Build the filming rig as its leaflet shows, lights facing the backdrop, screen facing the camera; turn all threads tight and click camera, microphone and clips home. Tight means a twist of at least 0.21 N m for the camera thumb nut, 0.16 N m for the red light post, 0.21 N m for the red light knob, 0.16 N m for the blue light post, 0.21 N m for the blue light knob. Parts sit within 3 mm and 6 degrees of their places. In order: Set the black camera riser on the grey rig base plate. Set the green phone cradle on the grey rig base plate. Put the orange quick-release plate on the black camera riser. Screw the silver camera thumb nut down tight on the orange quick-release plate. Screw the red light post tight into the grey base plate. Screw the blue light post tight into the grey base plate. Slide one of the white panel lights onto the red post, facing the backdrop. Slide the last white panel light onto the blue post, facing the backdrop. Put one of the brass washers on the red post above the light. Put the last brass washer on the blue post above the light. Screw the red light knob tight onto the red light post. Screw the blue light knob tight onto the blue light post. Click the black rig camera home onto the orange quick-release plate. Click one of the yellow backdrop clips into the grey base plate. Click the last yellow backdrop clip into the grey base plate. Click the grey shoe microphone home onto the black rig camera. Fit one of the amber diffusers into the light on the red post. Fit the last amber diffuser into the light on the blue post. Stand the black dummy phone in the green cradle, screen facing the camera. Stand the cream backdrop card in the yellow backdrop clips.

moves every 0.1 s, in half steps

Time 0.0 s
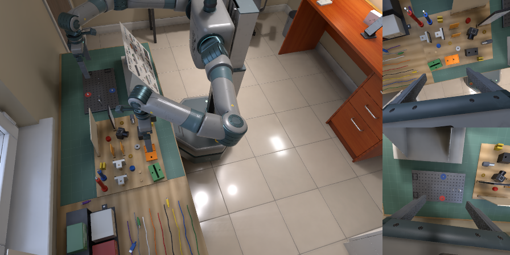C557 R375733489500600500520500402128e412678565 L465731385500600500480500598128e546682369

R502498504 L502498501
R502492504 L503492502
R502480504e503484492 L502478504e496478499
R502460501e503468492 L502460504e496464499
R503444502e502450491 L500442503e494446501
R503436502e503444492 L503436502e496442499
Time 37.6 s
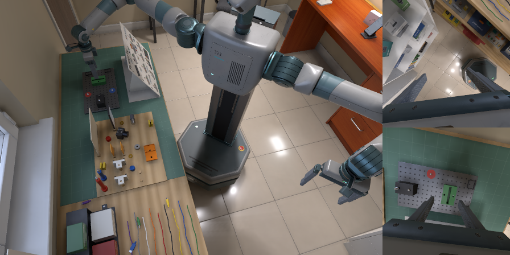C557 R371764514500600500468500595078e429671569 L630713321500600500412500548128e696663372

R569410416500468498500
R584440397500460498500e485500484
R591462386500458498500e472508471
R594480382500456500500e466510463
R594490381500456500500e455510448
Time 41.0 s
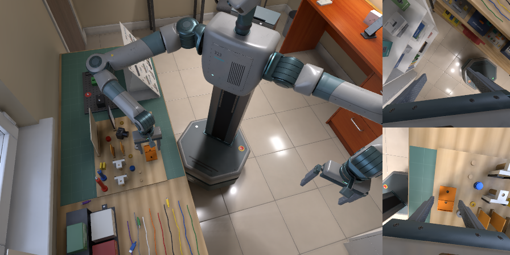C557 R461780394500600500404500473078e407698457 L631713321500600500412500548128e696664372

hold
hold
hold
hold
R500516502
R500532500498498500500
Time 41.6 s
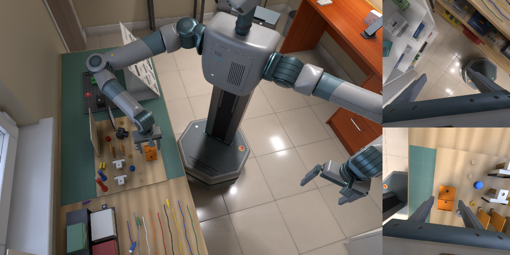C557 R461780395500600500404500473078e407698458 L631713321500600500412500548128e696664372

R500546500
R500544500
R500530502500500500500
R500514502
hold
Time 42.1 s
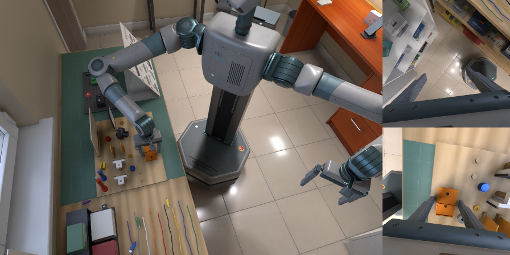C557 R461788394500600500404500473078e408703458 L631713321500600500412500548128e696664372

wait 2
R500500502500500500460
R500500502500500500460
R499500504500500500460
R499498504500500500490
R499490504500500500490
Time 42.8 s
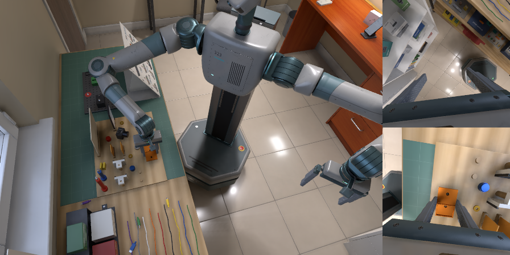C557 R461789394500600500404500473058e408703458 L631713321500600500412500548128e696664372

R499472504500500500490
R493446513
R484420531
R469408561
R456410590e462440592
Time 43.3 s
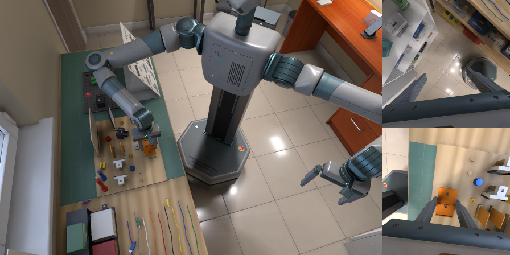C557 R459777399500600500404500473058e405697463 L631713321500600500412500548128e696664372

R443422612e458440626
R434434622e466448642
R427446627e475452657
R422452628
R417454626
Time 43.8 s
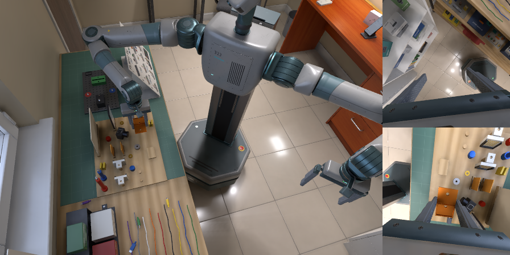C557 R445763424500600499404500473058e398685494 L630713321500600500412500548128e696664372

R412454621
R405454615
R400454610
R393454604
R388456599
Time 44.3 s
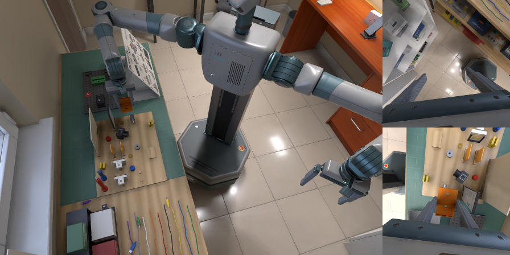C557 R425754448500600500404500473058e404677530 L630713321500600500412500548128e696664372

R381460593
R377464586
R373474583e538490573
R368484578e530496556
R372508572e522500538
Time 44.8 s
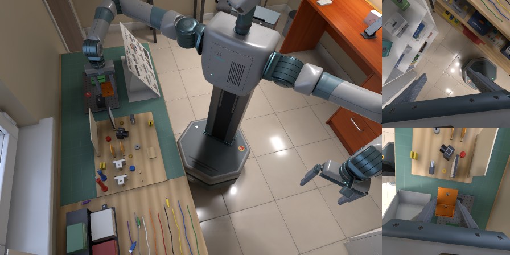C557 R399747467501600500404501473058e414673550 L630713321500600500412500548128e696664372

R378538566e513500522
R401572553e501502504
R436600534500500502500e494504490
R469604517e490506483
R490592506
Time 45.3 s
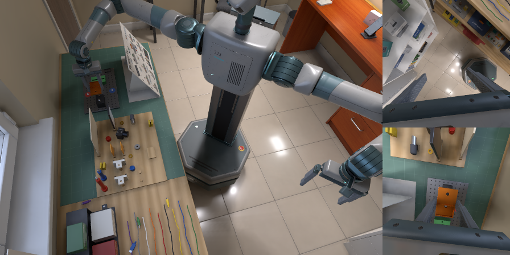C557 R380762477501600500404501473058e415674552 L630713321500600500412500548128e696664372

R500562500
R502532500
hold
hold
hold
hold
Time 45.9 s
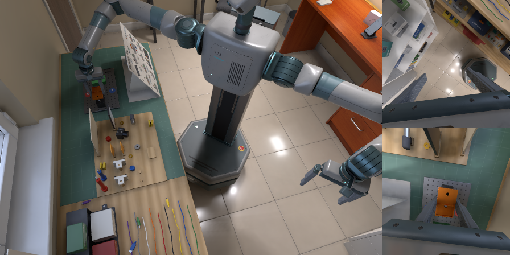C557 R380770478500600500404500473058e414674550 L630713321500600500412500548128e696664372

hold
R502496499
R503496497
hold
hold
R502498500
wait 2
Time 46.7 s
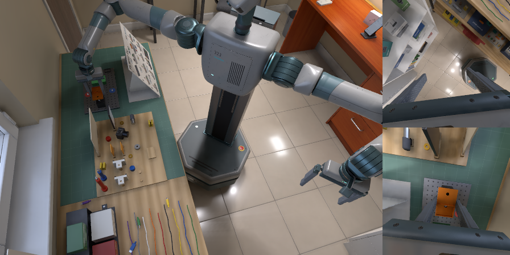C557 R380770477500600500404500473058e414675550 L630713321500600500412500548128e696664372

R503508503502500500500
R503516503504500501500
R504520501
R502518500
R501516502
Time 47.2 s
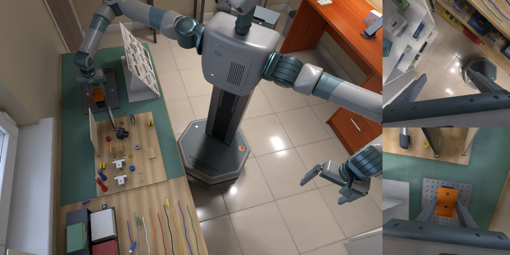C557 R380774477500600501404500473058e413675548 L630713321500600500412500548128e696664372

R501514502
R501510502
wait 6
R501496502
hold
hold
hold
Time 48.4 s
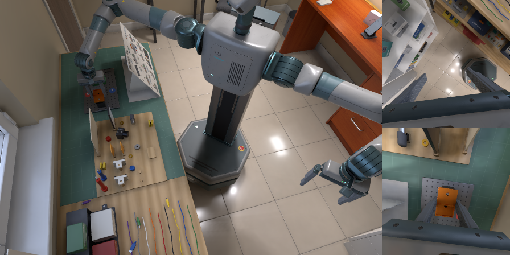C557 R380776477500600501404500473058e412675548 L630713321500600500412500548128e696664372

R501504502
R501510502
R501516502
R502518500
hold
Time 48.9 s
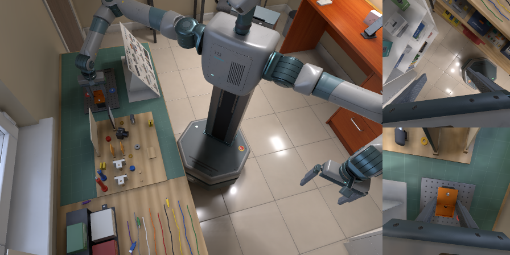C557 R380779477500600501404500473058e412676547 L630713321500600500412500548128e696664372

R502506500
hold
hold
R501500502502500500513
hold
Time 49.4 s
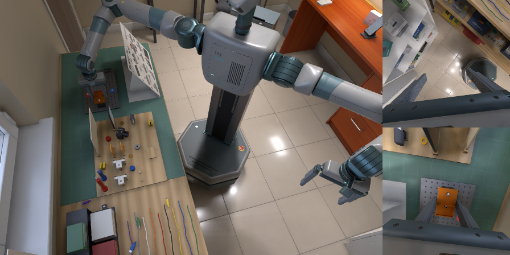C557 R380779477499600501404500473059e412676547 L630713321500600500412500548128e696664372

hold
hold
R502490500
R502474500
R502448500
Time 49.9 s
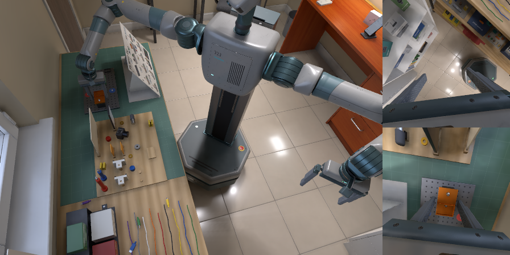C557 R380777477499600502404500473071e412676547 L630713321500600500412500548128e696664372

R503422497500498500500
R516402485500496500500
R535390465500492500500
R555396441500488500500
R572410421500484498500
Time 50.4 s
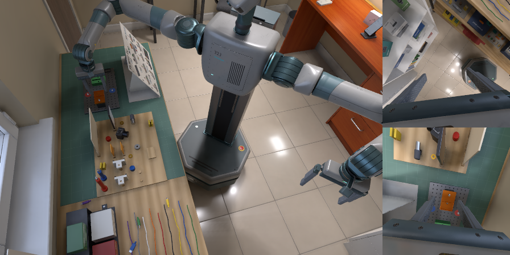C557 R386756470499600501405499468071e413674549 L630713321500600500412500548128e696664372

R584430405500480498500
R590446398500478498500
R593460395498478500500
R595470393498478500500e458508400
R598478392499478498500e459506387
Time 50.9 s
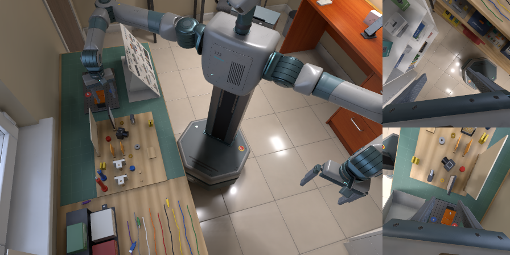C557 R403747450499600501411500455071e406676534 L630713321500600500412500548128e696664372

R600484390500478498500e460504375
R600490390499478498500e466502365
R600494390498478500500e475508361
R598502390498478500500e481506356
R598514392498478500500
